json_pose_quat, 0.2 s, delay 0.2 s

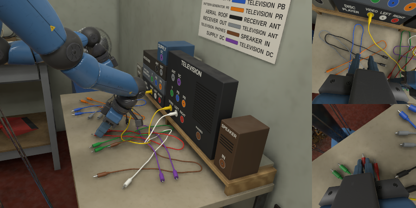R 381 94 798, -51 25 -82, 44 90 0, 11. L 489 277 903, 42 0 -91, -1 -100 0, 27. Base. Camera 236 -730 1308, 36 83 -43, 92 -38 5
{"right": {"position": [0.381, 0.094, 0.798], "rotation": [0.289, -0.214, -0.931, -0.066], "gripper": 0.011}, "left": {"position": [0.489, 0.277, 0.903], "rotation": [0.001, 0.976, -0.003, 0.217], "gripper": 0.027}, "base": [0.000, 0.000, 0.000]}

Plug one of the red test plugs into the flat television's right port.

{"right": {"position": [0.381, 0.094, 0.809], "rotation": [0.266, -0.219, -0.937, -0.063], "gripper": 0.000}, "left": {"position": [0.489, 0.277, 0.904]}}
